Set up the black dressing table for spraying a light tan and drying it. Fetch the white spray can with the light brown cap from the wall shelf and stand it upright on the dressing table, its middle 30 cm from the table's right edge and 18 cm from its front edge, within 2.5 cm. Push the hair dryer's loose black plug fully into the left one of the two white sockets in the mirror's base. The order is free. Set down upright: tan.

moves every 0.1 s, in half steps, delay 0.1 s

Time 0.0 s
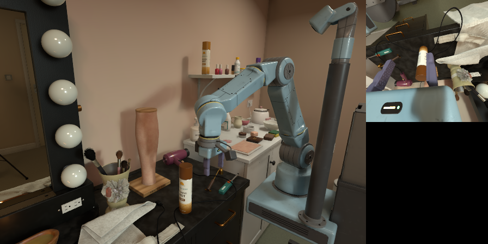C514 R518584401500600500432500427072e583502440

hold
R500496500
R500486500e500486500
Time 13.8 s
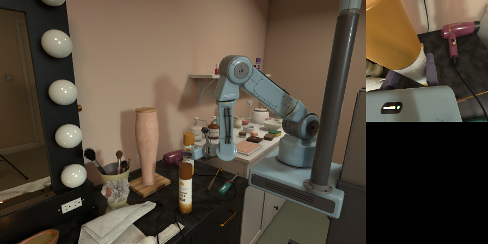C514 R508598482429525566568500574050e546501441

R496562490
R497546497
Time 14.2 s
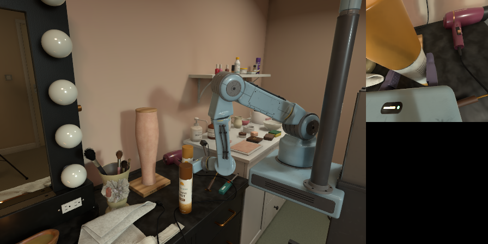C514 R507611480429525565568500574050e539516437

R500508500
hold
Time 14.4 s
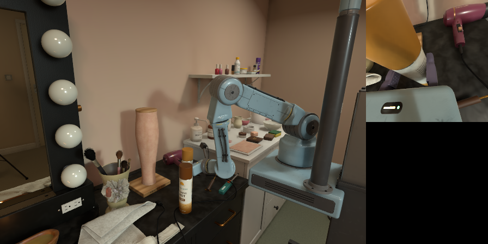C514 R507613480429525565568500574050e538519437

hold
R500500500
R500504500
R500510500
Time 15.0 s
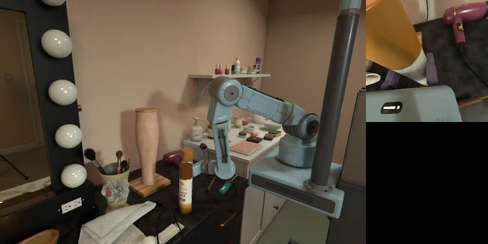C514 R507614480429526565568500574050e537520437

R500500500
hold
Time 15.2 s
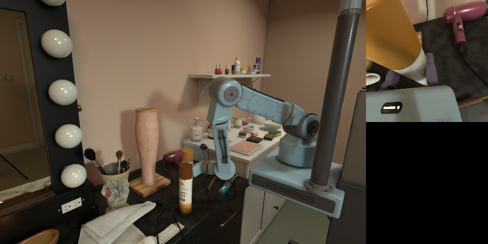C514 R507614480429525565568500574050e537521437

hold
hold
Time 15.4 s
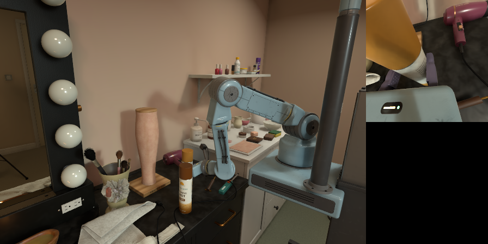C514 R507614480429525565568500574050e537520437

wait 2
R501500499500500500522
hold
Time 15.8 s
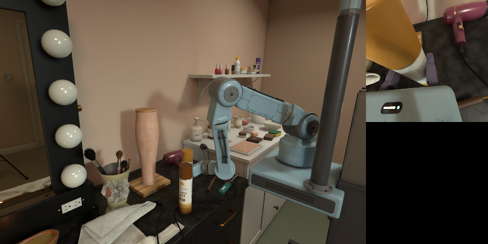C514 R507614480429525565568500574050e537520437

hold
hold
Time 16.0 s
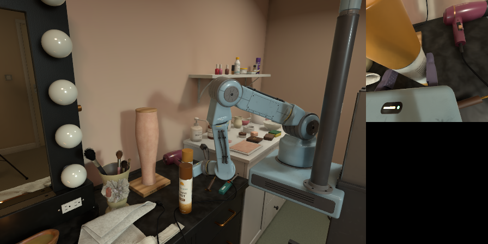C514 R507614480429525565568500574062e537520436

hold
hold
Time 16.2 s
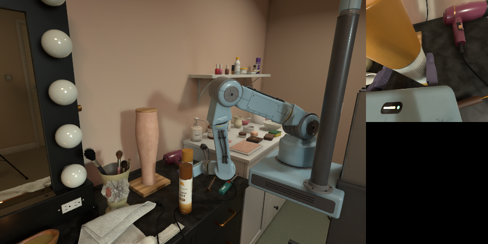C514 R507614480429525565568500574072e537520436

hold
R503500503
R507494505
R510478499
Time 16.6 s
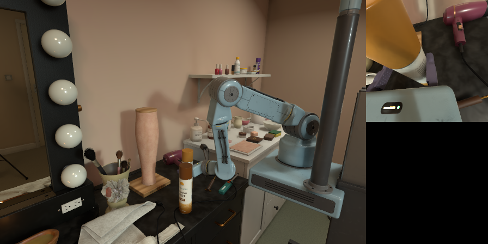C514 R507614480429526565568500574072e537520436

R513460491
R519444485
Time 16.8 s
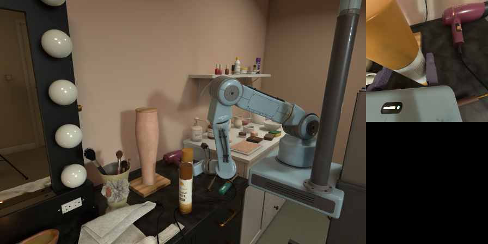C514 R508612481429525565568500574072e538518436

R520436484499500499500
R520434484496500496500
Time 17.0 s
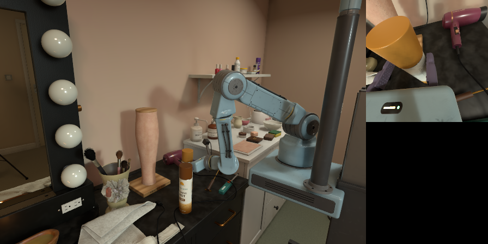C514 R510606479429526565567500574072e541512436

R516438485490500490500
R510448488485500481500
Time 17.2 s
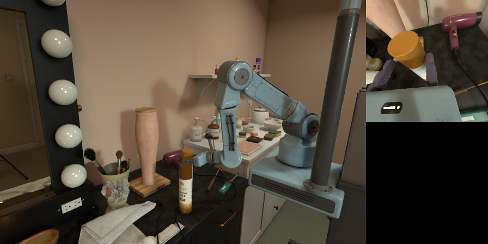C514 R512599477429528565567500574072e546504437

R503460492481500477500
R496470493477500475500
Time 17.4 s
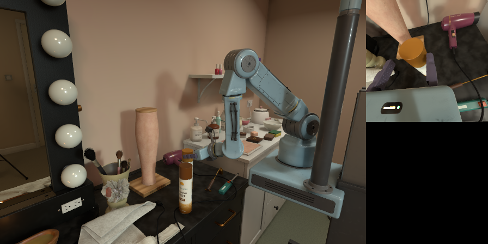C514 R514593476431536563567500574072e552493441

R495476494476502474500
R495480494476502474500
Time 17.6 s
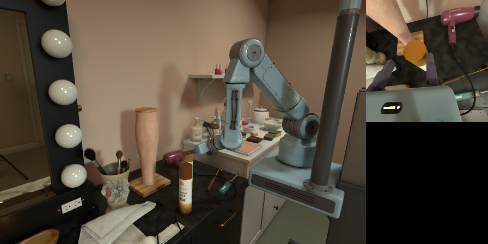C514 R513590475435547560567499574072e558485448

R496482493476500474500
R497482494477500475500
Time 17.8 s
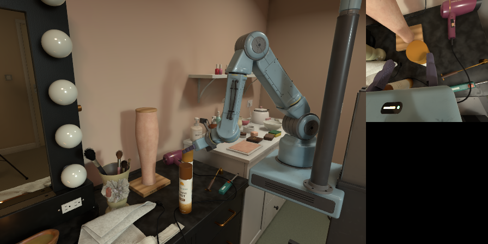C514 R513588474441558555568499573072e564479453

R496480496476500474500
R495482494476500474500
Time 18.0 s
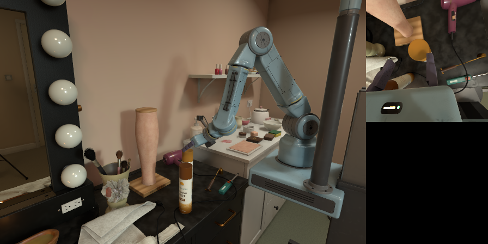C514 R512586473447568550568499573072e569475457

R495482494478500476500e528480534
R496484493482500481500
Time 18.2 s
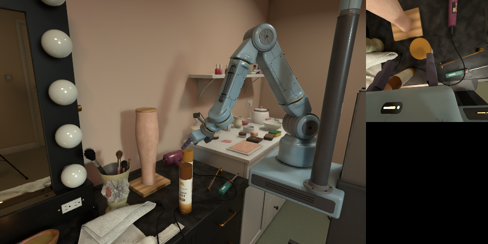C514 R512584473454578543568499574072e573472460

R499488496485500487500
R499494496490500493500
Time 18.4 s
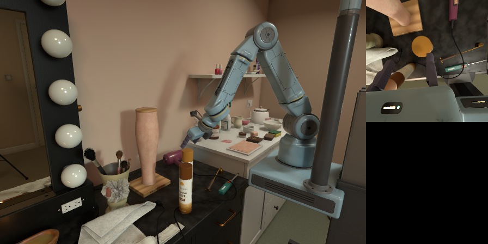C514 R511582472460583538568499574072e575470463

R500498500496500496500
R500500500
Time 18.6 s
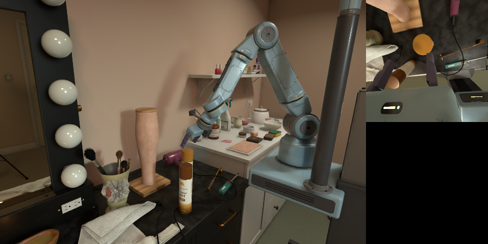C514 R511581472462586534567500574072e576470465

R500500500
hold
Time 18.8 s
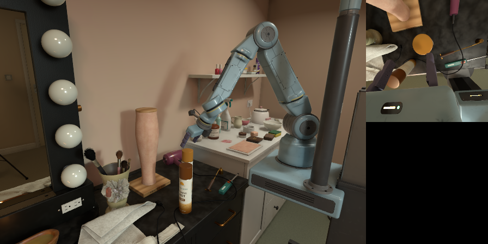C514 R511581472463587534567500574072e576470465

hold
B500502500
B500510500
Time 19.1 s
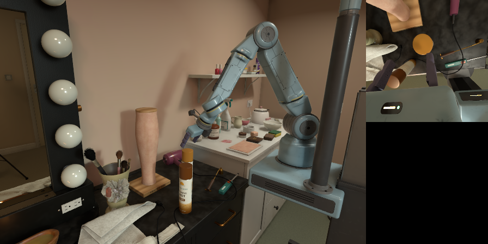C514 R511581472463587534567500574072e576470465

B500523500
B500536500
